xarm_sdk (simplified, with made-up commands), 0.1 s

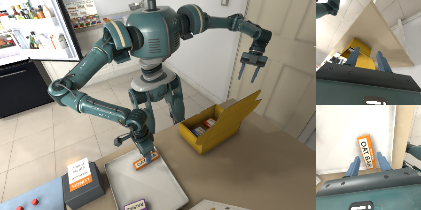R 423 -320 903, 1 1 -100, -100 -1 -1, 50. L 406 289 1029, 18 -49 -85, 87 48 -9, 51. Base. Camera 836 -453 1513, -69 36 -63, 52 85 -8
right.set_servo_cartesian([423.3, -320.2, 902.6, -179.5, 0.4, -89.7])
right.set_gripper_position(387)
left.set_servo_cartesian([405.6, 288.8, 1029.2, -173.7, 30.7, 122.2])
left.set_gripper_position(390)
base.move(0.0, 0.0, 0.0)

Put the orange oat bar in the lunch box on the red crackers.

right.set_servo_cartesian([423.2, -320.2, 886.6, -179.4, 0.4, -89.7])
left.set_servo_cartesian([405.4, 288.8, 1029.3, -173.7, 30.7, 122.2])
base.move(-0.1, 0.0, 0.0)
